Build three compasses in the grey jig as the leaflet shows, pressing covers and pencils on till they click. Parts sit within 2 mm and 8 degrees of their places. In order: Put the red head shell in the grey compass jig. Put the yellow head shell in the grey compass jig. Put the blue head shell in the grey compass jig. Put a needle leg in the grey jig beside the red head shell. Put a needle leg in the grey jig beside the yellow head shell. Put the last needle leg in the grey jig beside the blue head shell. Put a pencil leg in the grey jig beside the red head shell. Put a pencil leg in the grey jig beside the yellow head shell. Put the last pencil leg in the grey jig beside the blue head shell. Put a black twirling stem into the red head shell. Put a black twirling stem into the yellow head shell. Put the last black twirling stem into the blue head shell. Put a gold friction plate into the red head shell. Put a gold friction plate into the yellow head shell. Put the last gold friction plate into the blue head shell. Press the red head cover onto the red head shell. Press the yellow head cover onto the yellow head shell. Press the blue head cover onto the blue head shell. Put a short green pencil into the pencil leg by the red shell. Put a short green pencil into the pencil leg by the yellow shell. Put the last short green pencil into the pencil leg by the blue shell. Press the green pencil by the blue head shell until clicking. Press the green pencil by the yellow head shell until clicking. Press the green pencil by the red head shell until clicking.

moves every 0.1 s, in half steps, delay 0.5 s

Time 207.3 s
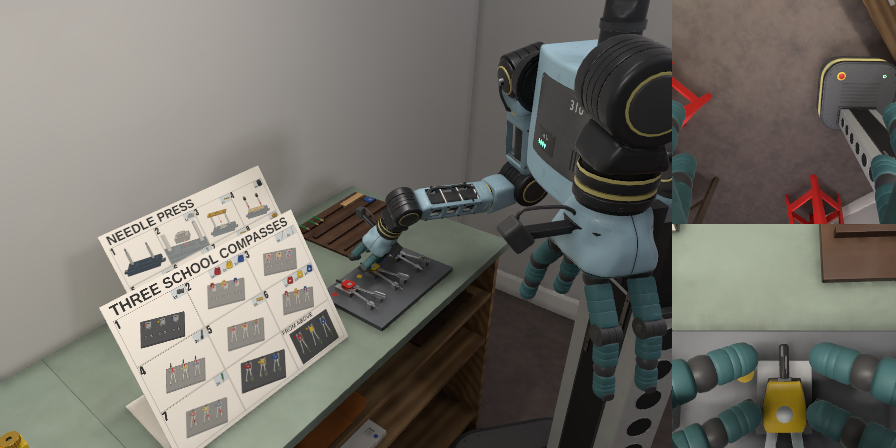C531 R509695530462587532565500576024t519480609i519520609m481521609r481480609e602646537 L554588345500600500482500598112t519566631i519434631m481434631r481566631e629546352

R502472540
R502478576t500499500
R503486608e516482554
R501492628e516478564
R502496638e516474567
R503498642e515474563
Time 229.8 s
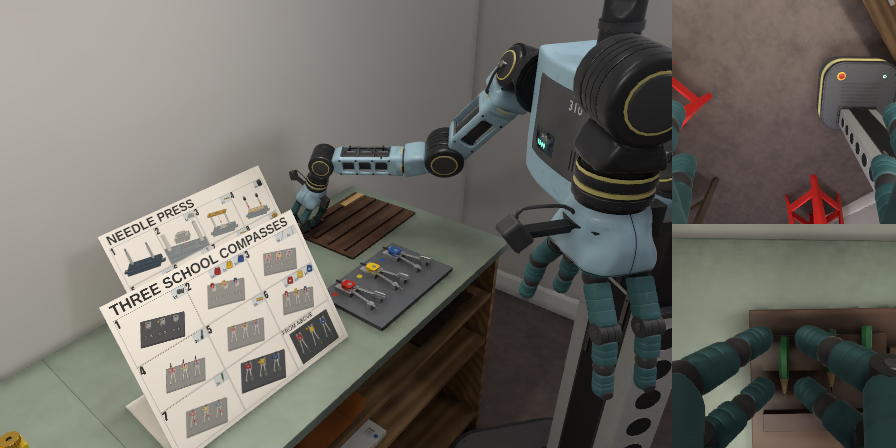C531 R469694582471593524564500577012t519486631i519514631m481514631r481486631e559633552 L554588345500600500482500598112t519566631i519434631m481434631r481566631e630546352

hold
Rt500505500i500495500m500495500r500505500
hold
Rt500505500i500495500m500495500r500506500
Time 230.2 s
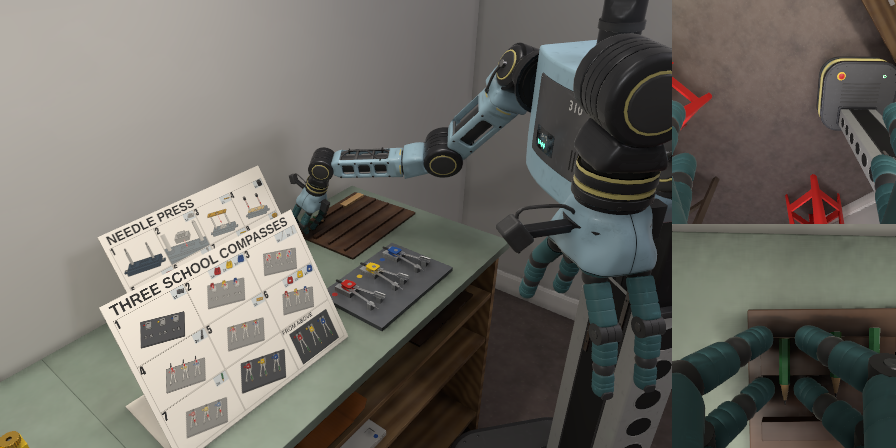C531 R468697582471593524563500578012t519486631i519514631m481514631r481486631e558633552 L554588345500600500482500598112t519566631i519434631m481434631r481566631e630546352

R501502502t500505500i500495500m500495500r500506499
Rt500505500i500495500m500495500r500506499
R501496502t500504500i500495500m500495500r500506499
R504488502t500502499i500496498m500496498r500506498
R503474500t500502498m500496497r500506497
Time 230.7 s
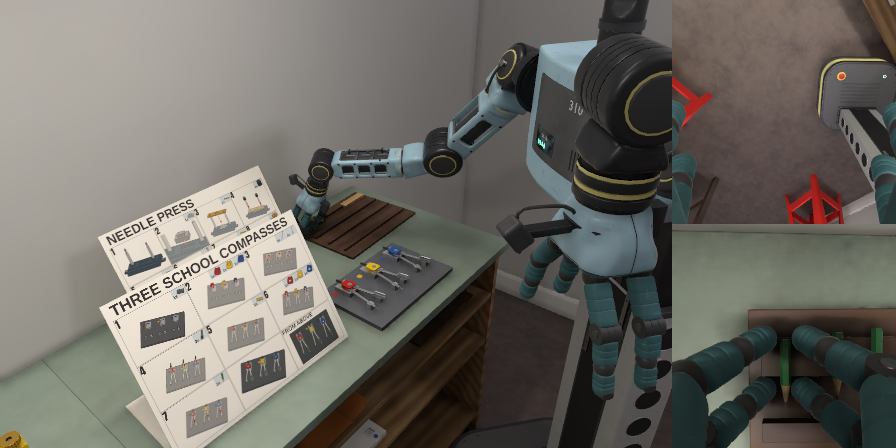C531 R468697582471593524563500578006t519489631i519512631m481511631r481488632e558633552 L554588345500600500482500598112t519566631i519434631m481434631r481566631e630546352

R505460496
R508456488e514502511
R512460483
R511474486
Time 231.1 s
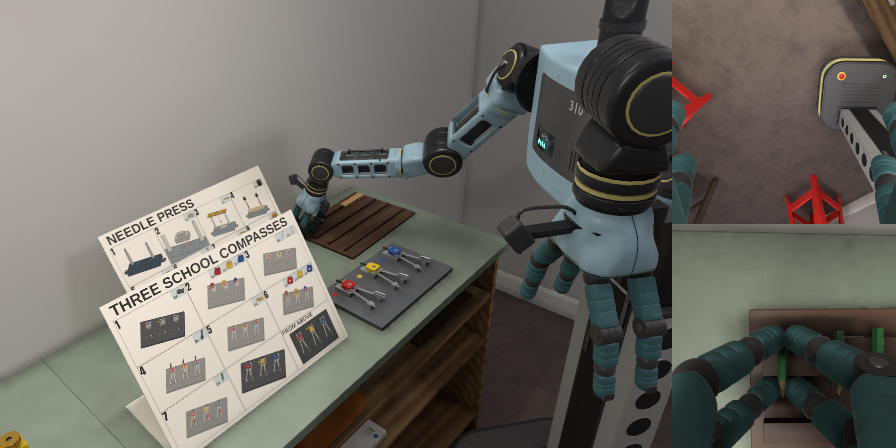C531 R468697582471593524563500578000t519494632i519508632m481508632r481490632e557633552 L555588345500600500482500598112t519566631i519434631m481434631r481566631e630546352

hold
hold
hold
hold
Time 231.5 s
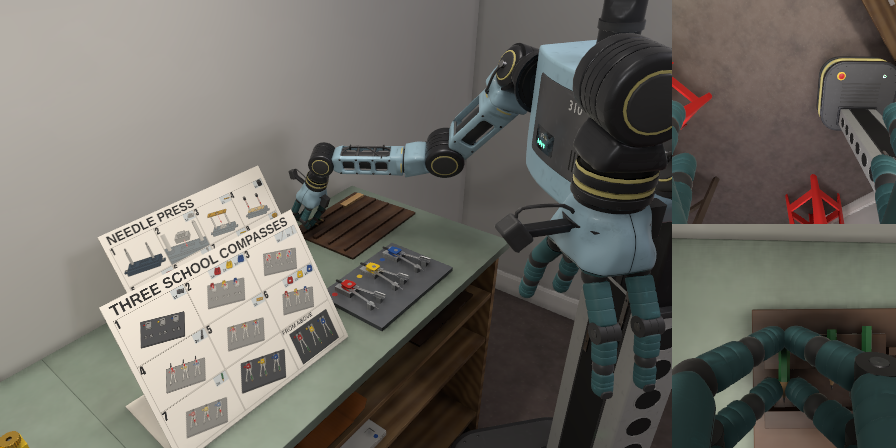C531 R469692581471593524563500578000t519494631i519507631m481508631r481492631e559633553 L554588345500600500482500598112t519566631i519434631m481434631r481566631e630546352

hold
R506490492
R514484479
R529482453500498500500
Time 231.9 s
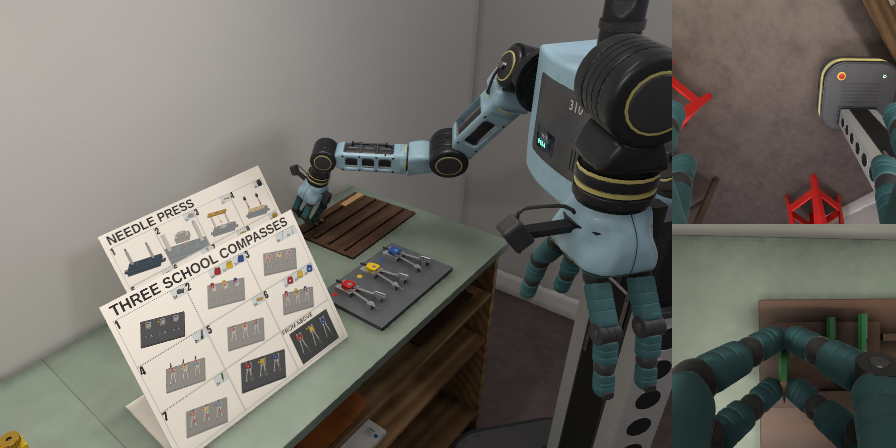C531 R470689579471593524563500578000t519494630i519507631m481508631r481492631e561634553 L554588345500600500482500598112t519566631i519434631m481434631r481566631e630546352

R544484431
R558490409500496500500
R566494394500496500500
R570498386498494501500
R571500385e564530471
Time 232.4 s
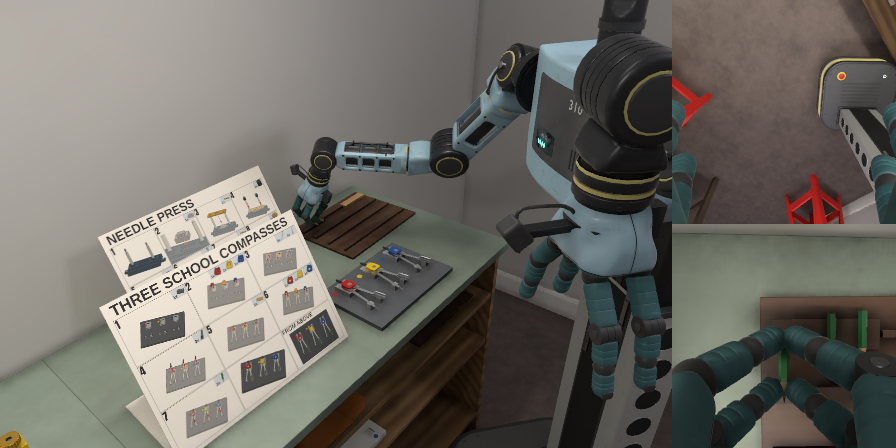C531 R470688578471593524563500578000t519494630i519507631m481508631r481492631e562634553 L554588345500600500482500598112t519566631i519434631m481434631r481566631e630546352

R573500384499494498500e560524472
R573500384e554520469
R573500381499494498500e552518465
R572500382e549516462
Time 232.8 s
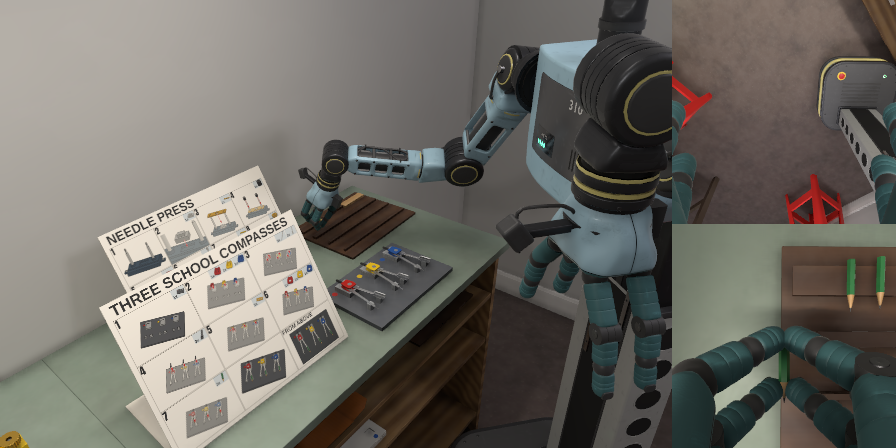C531 R478686565470593524562500579000t519494630i519507631m481508631r481492631e571640550 L554588345500600500482500598112t519566631i519434631m481434631r481566631e630546352

R572500382499496498500e548514461
R572500382499496498500e544512459
R573500384499494498500e543510457
R573502384499494498500e541508459
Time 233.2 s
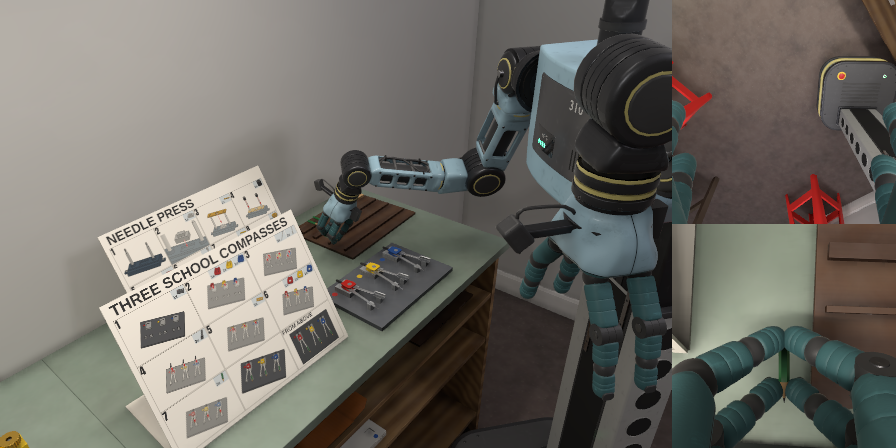C531 R489686547469592523559500581000t519494630i519507631m481508631r481492631e581644546 L554588345500600500482500598112t519566631i519434631m481434631r481566631e629546352

R571504388e537506460
R566508392499496498500
R559512405499496498500
R548518422
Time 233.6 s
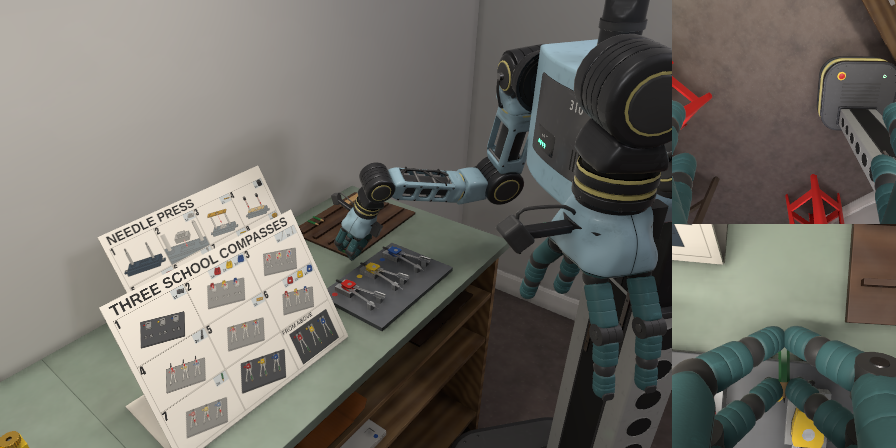C531 R500686528469592522557500582000t519494630i519507631m481508631r481492631e589647540 L554588345500600500482500598112t519566631i519434631m481434631r481566631e629546352

R535522445500496500500
R523522465
R515518483
R508514494
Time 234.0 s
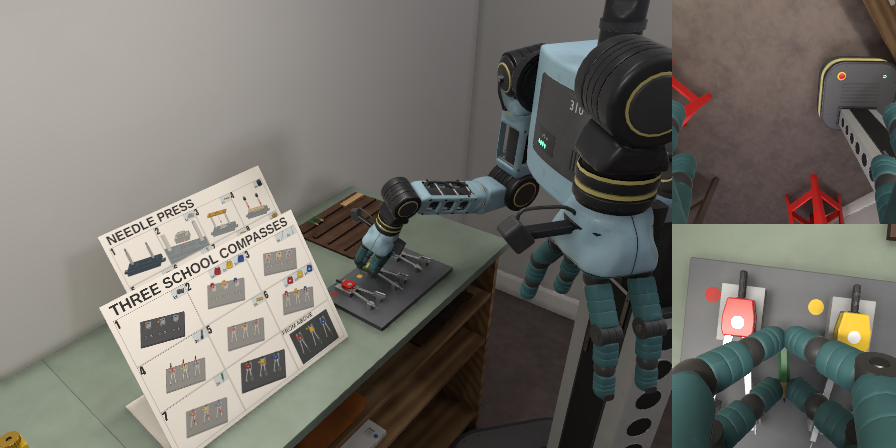C531 R512686510469593521555500583000t519494630i519507631m481508631r481492631e596648533 L555588345500600500482500598112t519566631i519434631m481434631r481566631e629546352

hold
hold
hold
R501500502
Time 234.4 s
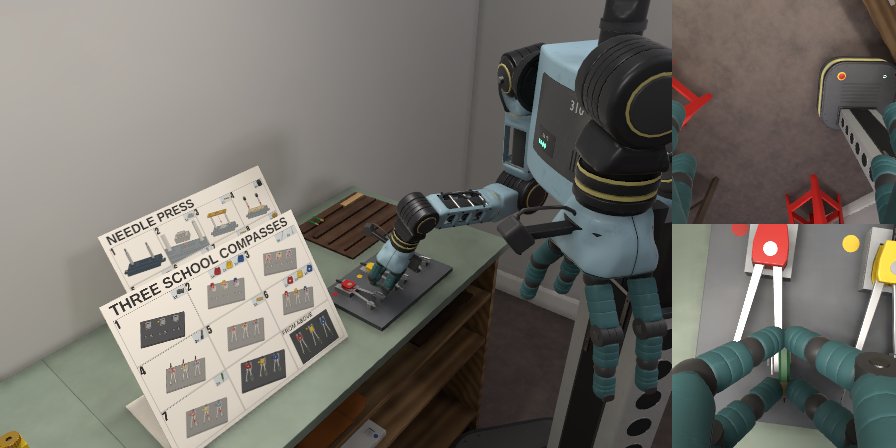C531 R518689499468593521553499585000t519494630i519507631m481508631r481492631e599648529 L554588345500600500482500598112t519566631i519434631m481434631r481566631e629546352

hold
hold
hold
hold
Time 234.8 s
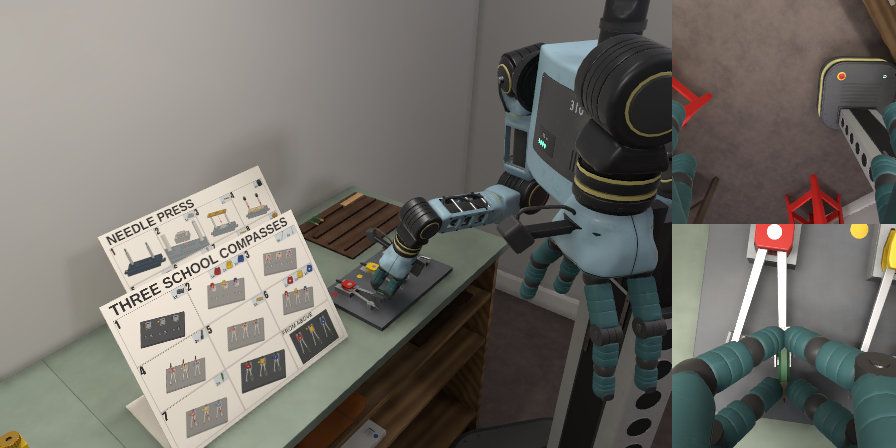C531 R519691498468593520553499585000t519494630i519507631m481508631r481492631e600648528 L554588345500600500482500598112t519566631i519434631m481434631r481566631e629546352

R500500503
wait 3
R500502503
R500504503
R500508503
R500510503
R501510502
R501508502
Rt500499500i500499499m500498499r500502499
Rt500495500i500504500m500503500r500498500
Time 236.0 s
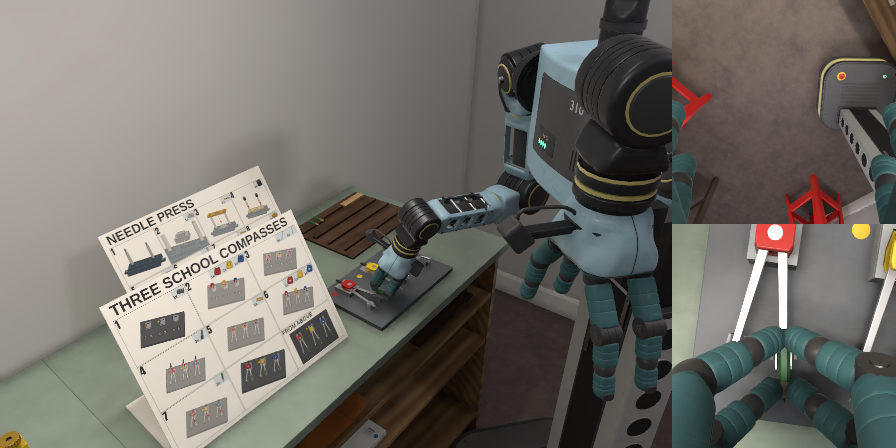C531 R518692498468593520553499585000t519494630i519507631m481508631r481492631e599648528 L554588345500600500482500598112t519566631i519434631m481434631r481566631e629546352

Rt500493500i500507500m500505500r500495500
Rm500506501r500494500
Rm500504500
Rm500502500r500498500
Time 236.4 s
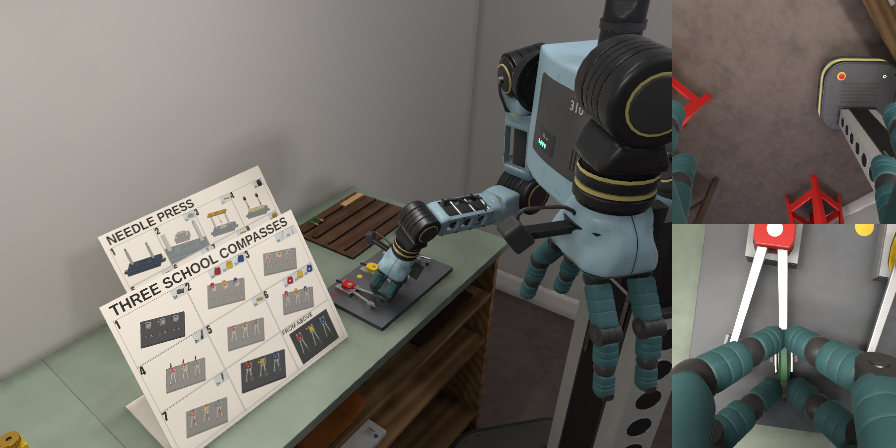C531 R518693498468593520553499585000t519494630i519507631m481508631r481492631e599648528 L554588345500600500482500598112t519566631i519434631m481434631r481566631e629546352

Rt500499501
hold
hold
R501484502
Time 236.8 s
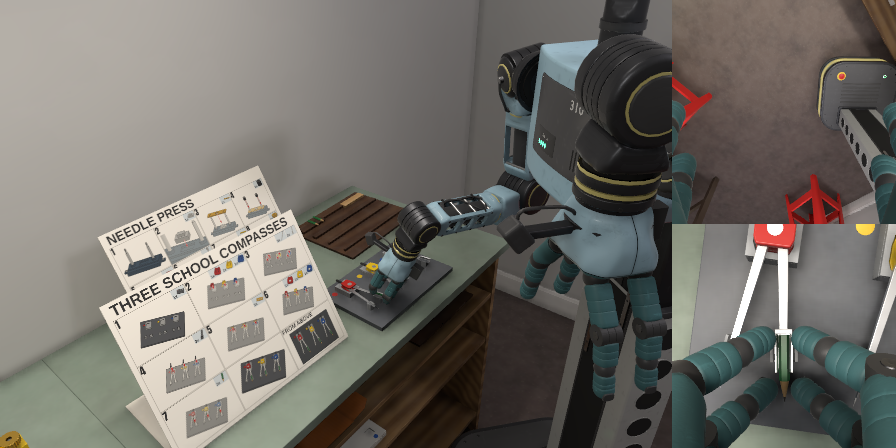C531 R518694498468593520553499585009t519487631i519513631m481513631r481487631e600648528 L554588345500600500482500598112t519566631i519434631m481434631r481566631e629546352

R498470507e494500505
R486458530500502503500e490500516
R470458561t500502499m500499500r500501500e484500528
R452468593502504506500t500505498i500495499m500494498r500506498e480498539
R443482614504504505500t500501500i500501501m500500501r500501500e477496545
R436492624505506506500i500499500m500500501e475494549
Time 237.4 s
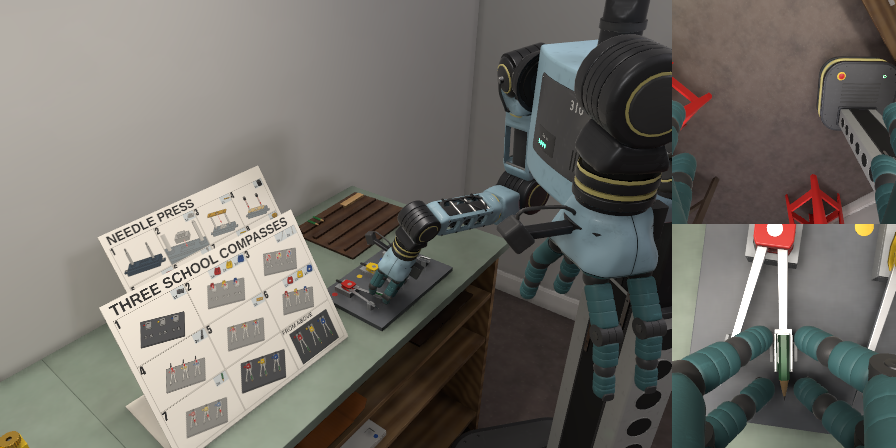C531 R518693498468593520553499585012t519486632i519514631m481514631r481486631e600648528 L554588345500600500482500598112t519566631i519434631m481434631r481566631e629546352

R434496628505506506500i500501501e474492550
R433496630505506509500e471492550
R433496630505506509500e470490548
R433498630506506508500e468488547
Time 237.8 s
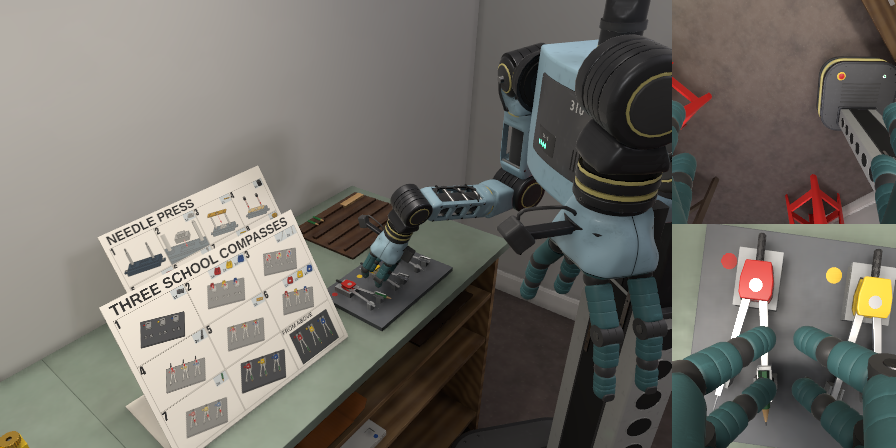C531 R513687507467592521554500584007t519489630i519512630m481512630r481488630e598648532 L555588345500600500482500598112t519566631i519434631m481434631r481566631e629546352

R433498630506504508500e464486545
R433498630506504508500e462484542
R434496628505504509500e460482540
R434496628504506507500e456480538
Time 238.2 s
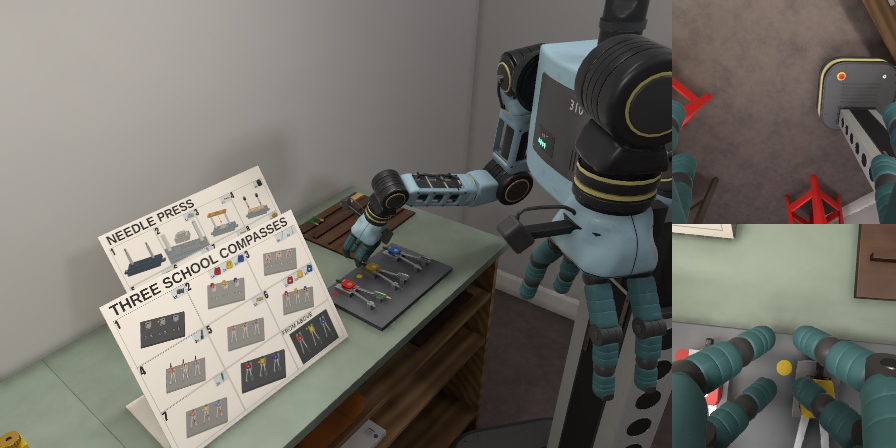C531 R502686527465590524557500582009t519487631i519513631m481513632r481487631e593647540 L554588345500600500482500598112t519566631i519434631m481434631r481566631e629546352

R434496628505506509500e452478536
R434498628506506508500e448476535
R434498628506506508500
R436500627506504508500
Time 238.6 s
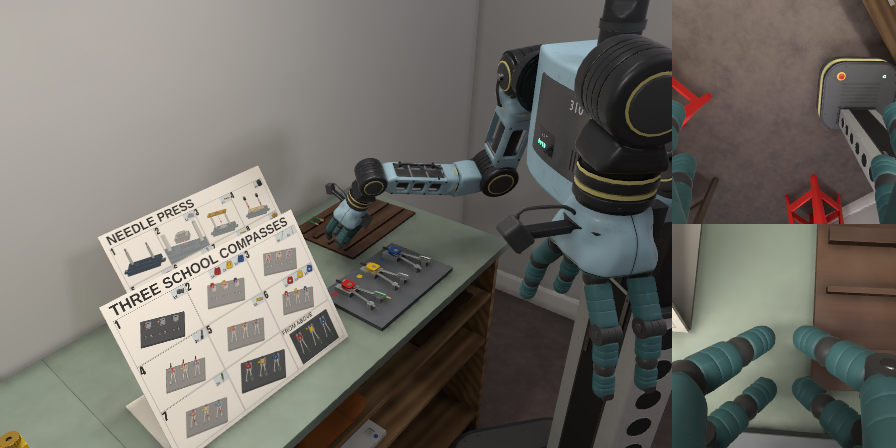C531 R491686548462588528559500581010t519487631i519513631m481513632r481487631e587645547 L554588345500600500482500598112t519566631i519434631m481434631r481566631e630546352

R438504623505504506500
R446512608505504506500
R454516592505504506500
R468522565
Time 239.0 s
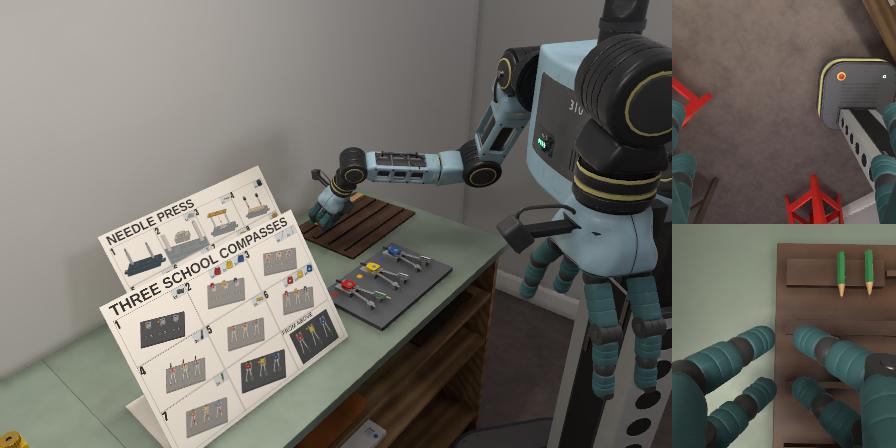C531 R480686568460586531561500579010t519487631i519513631m481513632r481487631e580641553 L554588345500600500482500598112t519566631i519434631m481434631r481566631e630546352

R480522542
R491518520
R499510508501500502500
hold
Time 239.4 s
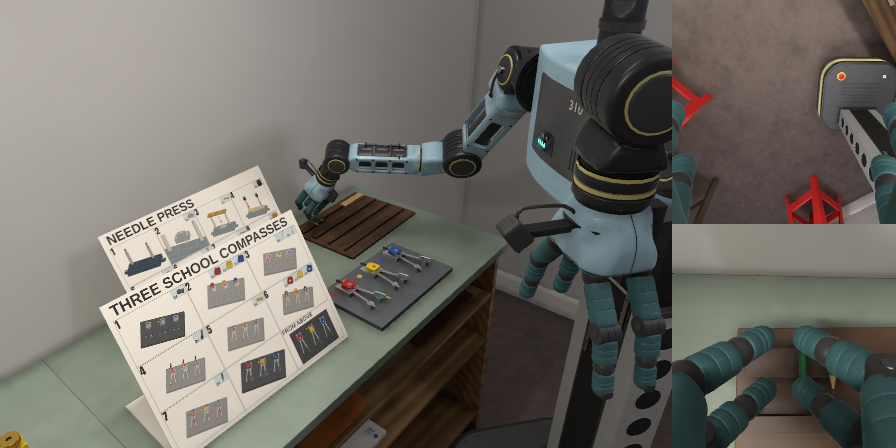C531 R470687587458584534563500577010t519487631i519513631m481513632r481487631e570636557 L554588345500600500482500598112t519566631i519434631m481434631r481566631e630546352

hold
hold
hold
R500500500
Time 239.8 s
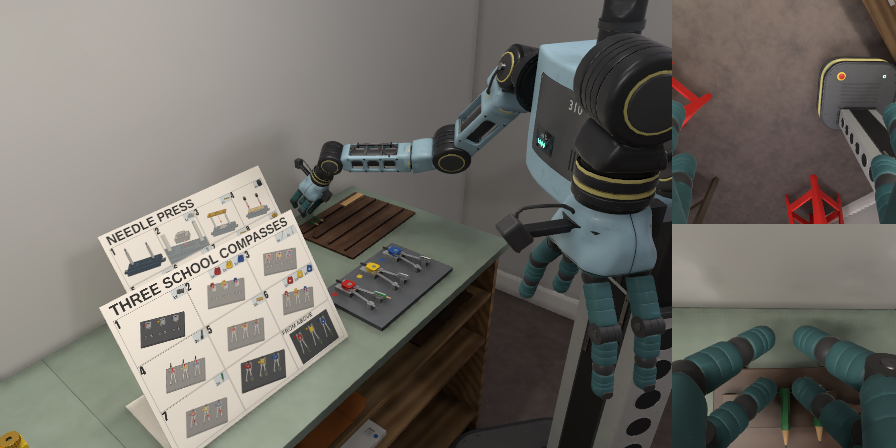C531 R466690594458583536564500577010t519487631i519513631m481513632r481487631e564633557 L554588345500600500482500598112t519566631i519434631m481434631r481566631e630546352

R497504503503500503500t500506500i500495500m500494500r500505500
R492512506505498506500
R492520506508498509500t500506500i500494500m500494500
R494524505508498509500t500505500i500494500m500495499r500505500
R500524503t500502499i500498499m500497499r500501500
R504518499t500510495i500485493m500485493r500514494
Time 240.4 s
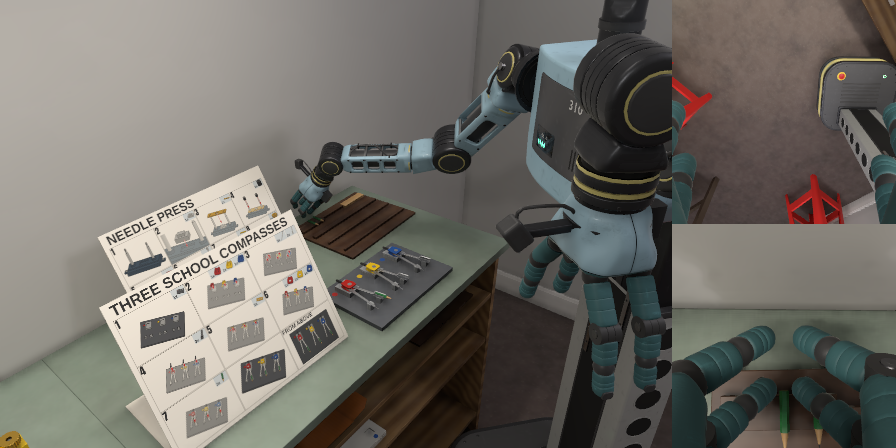C531 R466690595457583536564500577009t519487631i519513631m481513632r481487631e564633557 L554588345500600500482500598112t519566631i519434631m481434631r481566631e630546352

R509510495t500506498i500492497m500491497r500507497
R512504493t500504499i500494498m500494498r500505498
R511500494
R507496496
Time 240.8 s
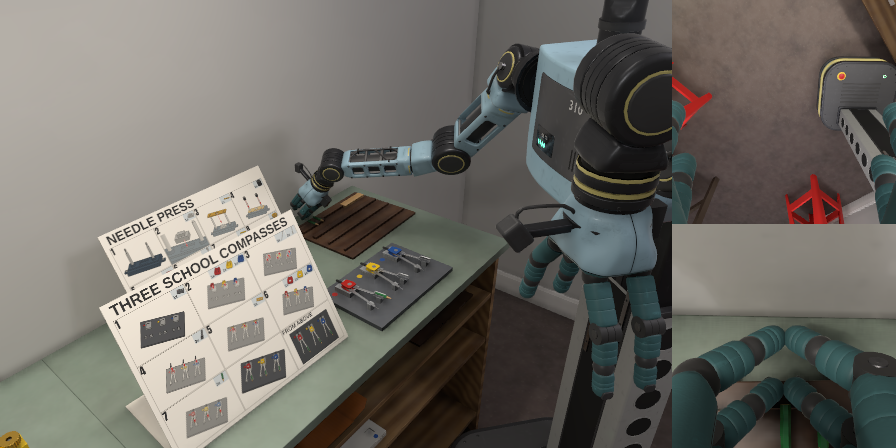C531 R465694596453580538563500577000t519494632i519508632m481507632r481492631e563634556 L554588345500600500482500598112t519566631i519434631m481434631r481566631e630546352

R504490499t500502498i500496497m500496497r500504498
R501484502496500495500t500498499i500500499m500501499r500500499
R504480499491500489500t500493500i500505500m500506500r500495500e490488513
R509478492485500481500t500492500i500506500m500508500r500494500
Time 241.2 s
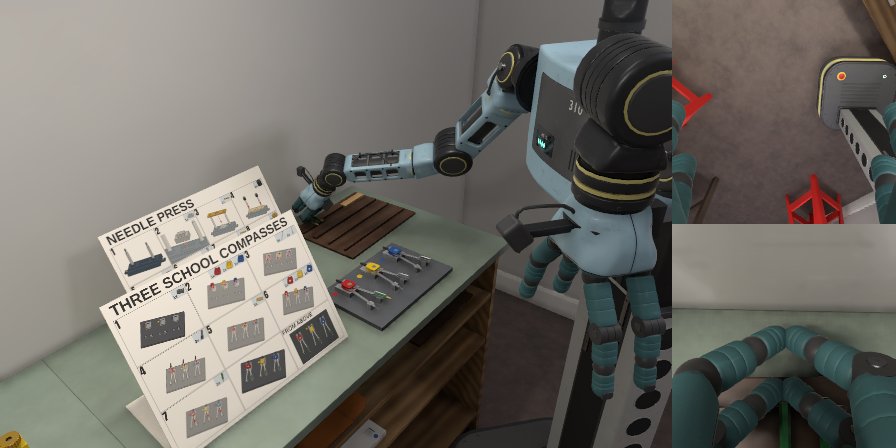C531 R466695595453579539563500578000t519495631i519507632m481505631r481493631e564634556 L554588345500600500482500598112t519566631i519434631m481434631r481566631e630546352

R521484485480500475500m500506500
R531494475475500469500
R536502471474500472500
R534510475482500478500t500501500i500499500
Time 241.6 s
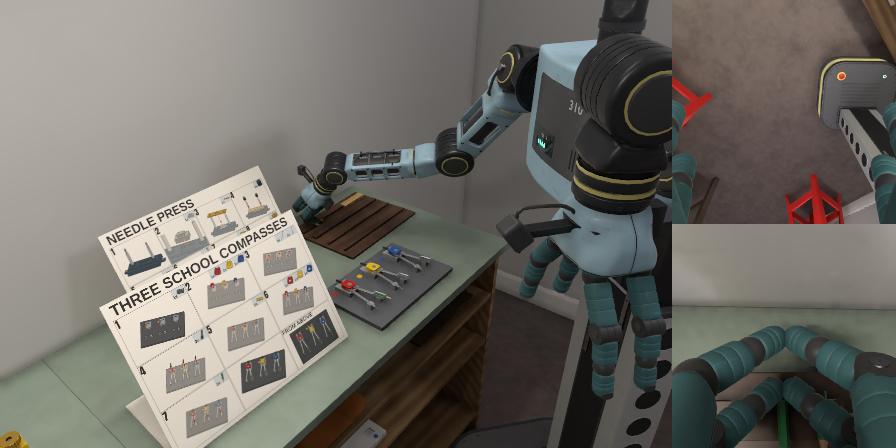C531 R466694595453580538563500577000t519493631i519508631m481507631r481492631e565635556 L554588345500600500482500598112t519566631i519434631m481434631r481566631e630546352

R526510481t500501500i500499500
R517506489496500495500
R509502495
hold
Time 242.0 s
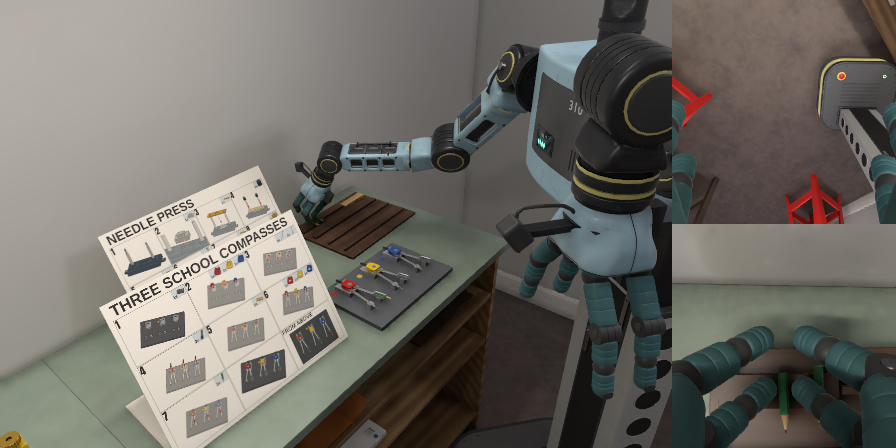C531 R470692592465589529563500577010t519486631i519513631m481513631r481487631e563633558 L554588345500600500482500598112t519566631i519434631m481434631r481566631e630546352

hold
hold
R494496505504498505500t500504500i500495500m500495500r500505500
R486492511509496511500
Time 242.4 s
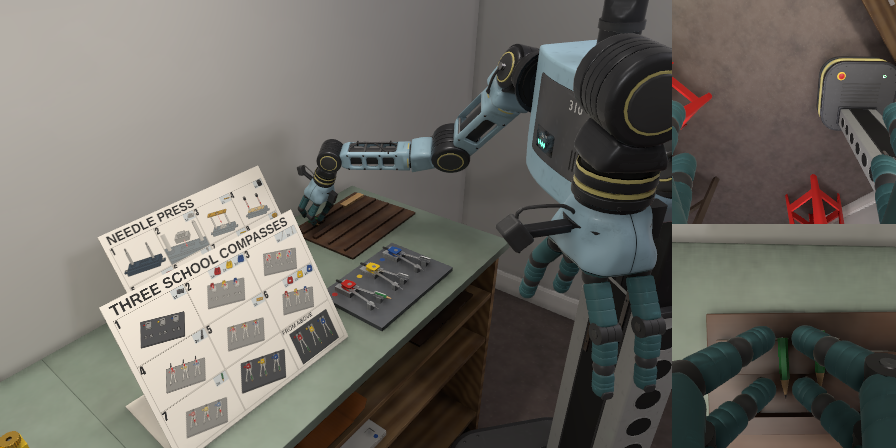C531 R474694589471593524563500577009t519487631i519512631m481513631r481487631e563633558 L554588345500600500482500598112t519566631i519434631m481434631r481566631e630546352

R475486520515494519500t500505500i500495500m500495500r500505500
R468482524517494525500t500505500i500495500m500495500r500505500
R469482522517494525500t500505500i500496500m500495500r500505500
R475486520515496521500t500504498i500493497m500493497r500507497
R481500518514496517500t500508496i500487494m500488494r500512494
R484512515511498514500t500504498i500493497m500494497r500506497
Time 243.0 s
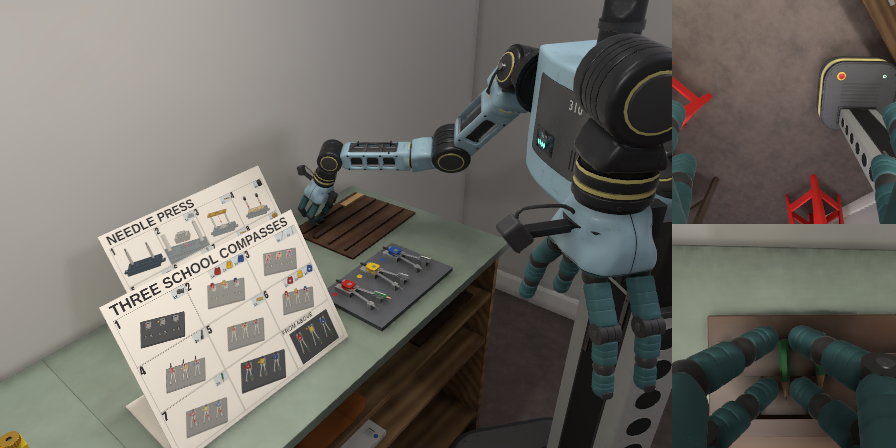C531 R473694589469592525563500578003t519490631i519509631m481510631r481490631e564633558 L554588345500600500482500598112t519566631i519434631m481434631r481566631e630546352

R489522509509500511500
R495524504506500511500r500505498
R502520499t500503499m500495498
R507514496r500505498
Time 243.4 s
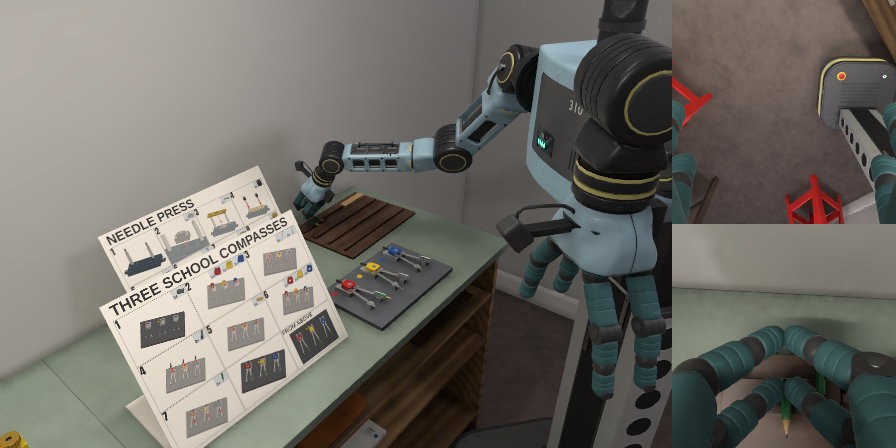C531 R467691593458585532560500580000t519494631i519507632m481507631r481493631e565633558 L554588345500600500482500598112t519566631i519434631m481434631r481566631e630546352

R509508495i500494498
R509502495
Ri500495498
R504494499t500503498m500496498r500504498
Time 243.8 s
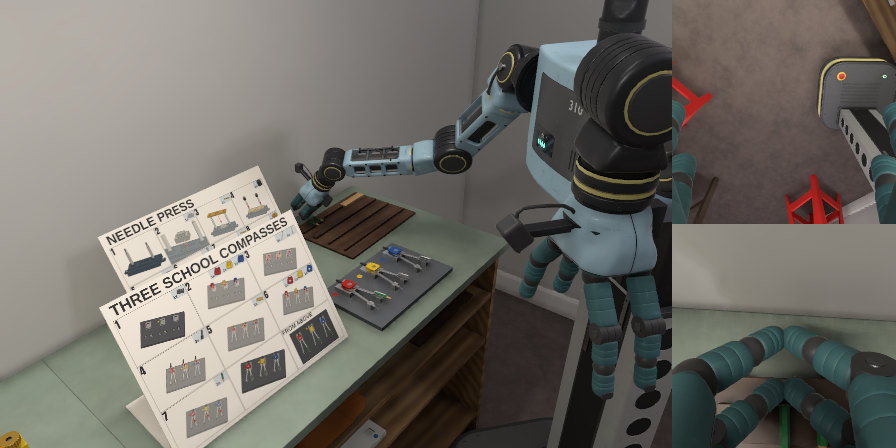C531 R465693595452580536560500580000t519494631i519506631m481506631r481494631e564634557 L554588345500600500482500598112t519566631i519434631m481434631r481566631e630546352

R501488502497500497500t500500499i500498498m500499499r500501499
R501480502494500492500t500495500i500504499m500504500r500496500
R507478496490500485500t500493500i500508500m500507500r500493500
R517480489484500477500m500507500r500493500
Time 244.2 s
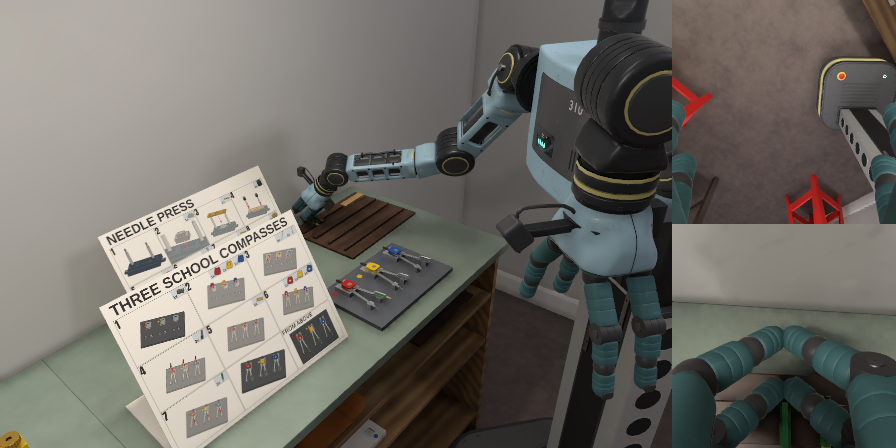C531 R466695594450579537560500580000t519494631i519506631m481506631r481494631e566635556 L554588345500600500482500598112t519566631i519434631m481434631r481566631e630546352

R528490480478500469500
R535498474475500466500i500502500m500502500r500498500
R535506474480500472500
R532510479e502498506
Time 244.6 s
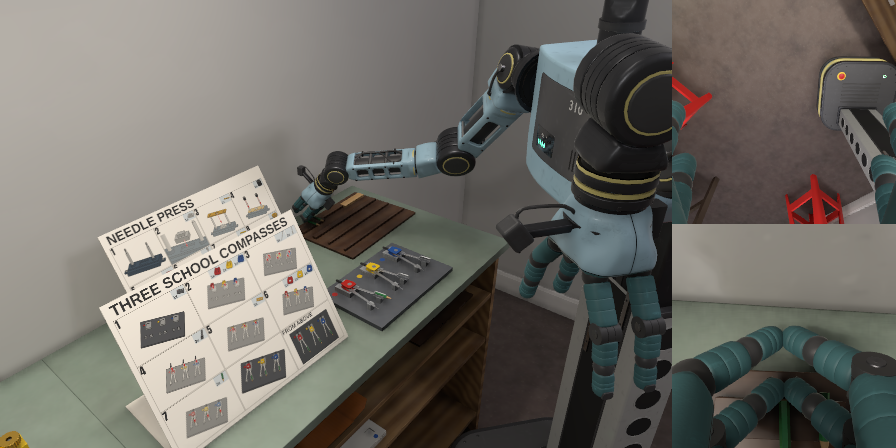C531 R466694594452580536560500580000t519492631i519507631m481507631r481493631e566635557 L554588345500600500482500598112t519566631i519434631m481434631r481566631e630546352

R523508487t500501500i500499500m500499500r500501500
hold
hold
hold
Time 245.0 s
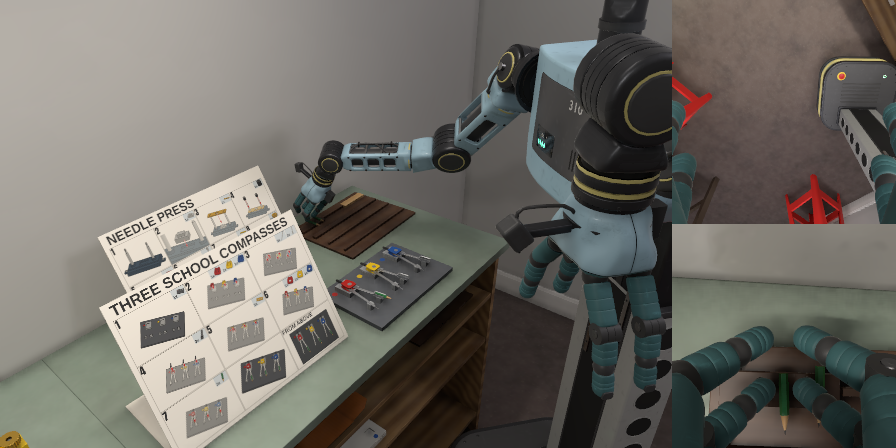C531 R470692591463589527560500580011t519486631i519514631m481514631r481486631e563633558 L554588345500600500482500598112t519566631i519434631m481434631r481566631e630546352

hold
hold
hold
hold
